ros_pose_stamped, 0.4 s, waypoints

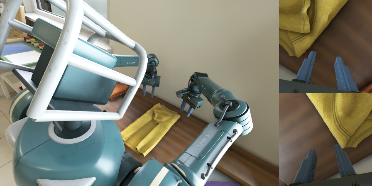R 589 -112 95, 3 5 -100, 34 94 6, 35. L 567 115 102, 3 -6 -100, -42 90 -7, 36. Base. Camera -99 -248 614, 70 45 -56, 60 -79 12
right_pose: {position: {x: 0.5892, y: -0.1119, z: 0.0952}, orientation: {x: 0.176, y: 0.984, z: 0.028, w: 0.012}}
right_gripper: {position: 0.0346}
left_pose: {position: {x: 0.5670, y: 0.1147, z: 0.1023}, orientation: {x: -0.217, y: 0.975, z: -0.033, w: 0.008}}
left_gripper: {position: 0.0360}
base: {forward: 0.0000, left: 0.0000, turn_left: 0.000}

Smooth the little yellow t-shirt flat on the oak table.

right_pose: {position: {x: 0.6051, y: -0.0997, z: 0.0802}, orientation: {x: 0.477, y: 0.878, z: 0.029, w: -0.004}}
left_pose: {position: {x: 0.5971, y: 0.1000, z: 0.0823}, orientation: {x: -0.501, y: 0.865, z: -0.034, w: -0.007}}
base: {forward: -0.0002, left: -0.0001, turn_left: 0.000}
